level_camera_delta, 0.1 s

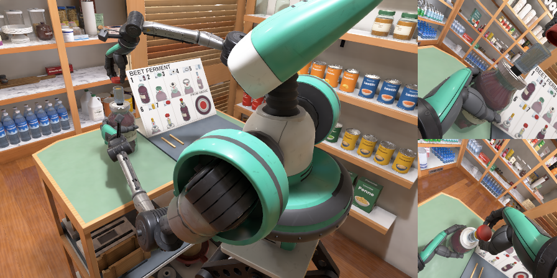R -310 340 983, 0 100 0, -76 0 65, 36, tips 15 20 124, 23 71 125, 6 70 125, -10 43 56, -22 42 51. L -310 528 978, 25 18 95, 97 1 -26, 96, tips 15 9 123, 21 -108 121, 4 -107 126, -13 -106 122, -28 -103 103. Base. Camera 652, 3 51 86, 100 -6 0

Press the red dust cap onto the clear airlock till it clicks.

R500500501500500500485t501517496i500491498m500492497r500500500l501499501 L501500501500501499491t500476503i500508502m500516502r501508502l500500500 B500500500
